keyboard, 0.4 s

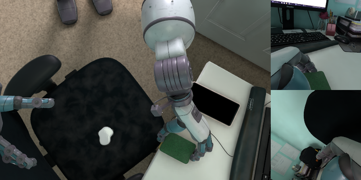R -224 698 -44, 95 4 -31, -31 4 -95, 119, tips 21 -14 152, 30 130 154, 6 130 155. L 127 900 -97, -28 78 -56, -89 1 46, 88, tips 22 -4 153, 30 -112 155, 6 -113 154. Camera 1678, 0 100 7, 100 0 0

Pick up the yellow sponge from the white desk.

L> x21 thumb 0 -1 0 index 0 2 0 middle 1 0 0
